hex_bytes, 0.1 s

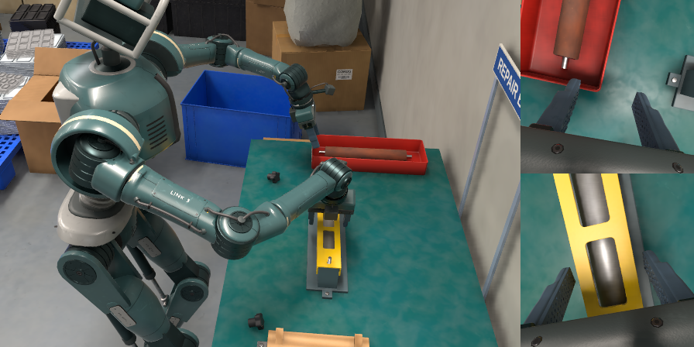R 180 955 1111, 3 94 33, 100 0 -9, 76. L 168 906 1431, 35 94 -2, -8 1 -100, 58. Base. Camera 1827, 0 59 81, 100 0 0

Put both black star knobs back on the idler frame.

7FC8047408187F2804878800800800800800800782800800800
